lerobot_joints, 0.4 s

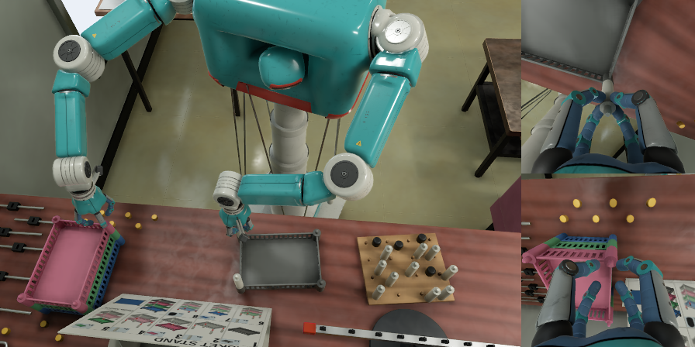R joints 61 50 -76 69 77 -66 -29, 554 -346 177, 11 -4 -99, 45 89 2, 35, tips 0 -24 123, 24 0 123, 0 24 123, -24 0 123. L joints 64 13 -85 76 -114 73 76, 399 9 116, 0 0 -100, 100 -3 0, 14, tips 0 13 121, 14 0 121, 0 -14 121, -14 0 120. Torso joints 602. Base. Camera 788 326 1168, -46 -27 -85, -42 91 -6
{"right_j1.pos": 61.3, "right_j2.pos": 49.7, "right_j3.pos": -75.8, "right_j4.pos": 69.1, "right_j5.pos": 77.1, "right_j6.pos": -65.8, "right_j7.pos": -29.4, "right_grip.pos": 28, "right_thumb_x.pos": 0.0, "right_thumb_y.pos": -24.3, "right_thumb_z.pos": 123.3, "right_index_x.pos": 24.3, "right_index_y.pos": 0.0, "right_index_z.pos": 122.9, "right_middle_x.pos": 0.0, "right_middle_y.pos": 24.2, "right_middle_z.pos": 123.1, "right_ring_x.pos": -24.3, "right_ring_y.pos": 0.0, "right_ring_z.pos": 122.9, "left_j1.pos": 63.5, "left_j2.pos": 13.1, "left_j3.pos": -84.9, "left_j4.pos": 75.6, "left_j5.pos": -113.8, "left_j6.pos": 72.8, "left_j7.pos": 76.1, "left_grip.pos": 11, "left_thumb_x.pos": 0.0, "left_thumb_y.pos": 12.7, "left_thumb_z.pos": 120.9, "left_index_x.pos": 13.6, "left_index_y.pos": 0.0, "left_index_z.pos": 120.8, "left_middle_x.pos": 0.0, "left_middle_y.pos": -14.5, "left_middle_z.pos": 120.9, "left_ring_x.pos": -13.7, "left_ring_y.pos": 0.0, "left_ring_z.pos": 120.3, "t1.pos": 602.3, "forward.pos": 0.0, "left.pos": 0.0, "turn_left.pos": 0.0}

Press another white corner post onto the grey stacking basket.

{"right_j1.pos": 61.2, "right_j2.pos": 49.7, "right_j3.pos": -75.8, "right_j4.pos": 69.0, "right_j5.pos": 77.1, "right_j6.pos": -65.8, "right_j7.pos": -29.5, "right_grip.pos": 28, "right_thumb_x.pos": 0.0, "right_thumb_y.pos": -24.4, "right_thumb_z.pos": 123.3, "right_index_x.pos": 24.7, "right_index_y.pos": 0.0, "right_index_z.pos": 123.4, "right_middle_x.pos": 0.0, "right_middle_y.pos": 24.3, "right_middle_z.pos": 123.3, "right_ring_x.pos": -24.7, "right_ring_y.pos": 0.0, "right_ring_z.pos": 123.4, "left_j1.pos": 63.3, "left_j2.pos": 12.9, "left_j3.pos": -85.0, "left_j4.pos": 75.0, "left_j5.pos": -113.9, "left_j6.pos": 72.4, "left_j7.pos": 75.8, "left_grip.pos": 1, "left_thumb_x.pos": 0.0, "left_thumb_y.pos": 9.9, "left_thumb_z.pos": 118.9, "left_index_x.pos": 8.6, "left_index_y.pos": 0.0, "left_index_z.pos": 118.3, "left_middle_x.pos": 0.0, "left_middle_y.pos": -9.5, "left_middle_z.pos": 118.5, "left_ring_x.pos": -8.8, "left_ring_y.pos": 0.0, "left_ring_z.pos": 117.8, "t1.pos": 602.4, "forward.pos": 0.0, "left.pos": 0.0, "turn_left.pos": 0.0}
